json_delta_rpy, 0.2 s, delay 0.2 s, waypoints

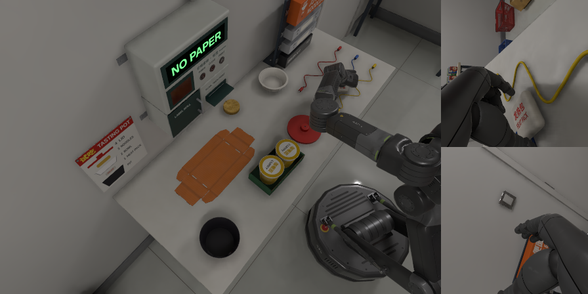R 508 -96 623, 69 72 1, 71 -68 -18, 96, tips 15 -12 123, 21 106 124, 4 106 125, -13 107 122, -28 104 102. L 562 -67 26, 46 -28 -84, 51 86 0, 52, tips 15 0 126, 15 -90 127, 6 -44 74, -10 -40 66, -21 -39 59. Base. Camera -75 881 1124, 46 -21 -87, -42 -91 0

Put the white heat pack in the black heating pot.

{"right": {"position": {"x": -1.8, "y": 0.8, "z": 0.0}, "rotation": {"roll": -0.2, "pitch": 0.1, "yaw": 0.0}}, "left": {"position": {"x": 0.0, "y": 0.0, "z": -16.0}, "rotation": {"roll": 0.0, "pitch": -0.1, "yaw": 0.1}, "grip": 0.47, "thumb": {"thumb_x": -0.1, "thumb_y": -3.3, "thumb_z": -1.1}, "index": {"index_x": 0.0, "index_y": 3.4, "index_z": -1.6}, "middle": {"middle_x": 0.3, "middle_y": -0.2, "middle_z": 1.0}, "ring": {"ring_x": 0.0, "ring_y": 0.0, "ring_z": 1.0}, "little": {"little_x": -0.5, "little_y": 0.2, "little_z": 0.2}}, "base": {"forward": 0.0, "left": -0.2, "turn_left": 0.0}}
